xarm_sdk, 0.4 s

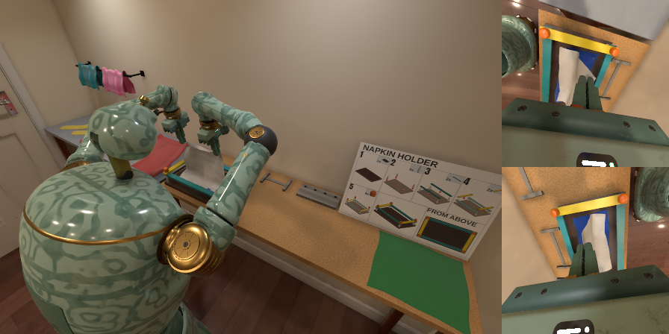R 524 25 216, 14 -2 -99, -99 -3 -14, 2. L 534 230 207, 14 -4 -99, 99 3 14, 2. Base. Camera -76 -507 687, 70 43 -57, 52 -85 0
right.set_servo_cartesian([524.5, 25.5, 215.6, -171.8, -1.6, -88.5])
right.set_gripper_position(15)
left.set_servo_cartesian([534.1, 229.9, 207.1, 172.2, 2.2, 91.2])
left.set_gripper_position(15)
base.move(0.0, 0.0, 0.0)

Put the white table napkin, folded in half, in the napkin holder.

right.set_servo_cartesian([529.8, 24.9, 209.5, -171.9, -1.6, -88.6])
right.set_gripper_position(0)
left.set_servo_cartesian([539.4, 230.6, 201.9, 172.3, 2.2, 91.2])
left.set_gripper_position(22)
base.move(0.0, 0.1, 0.0)
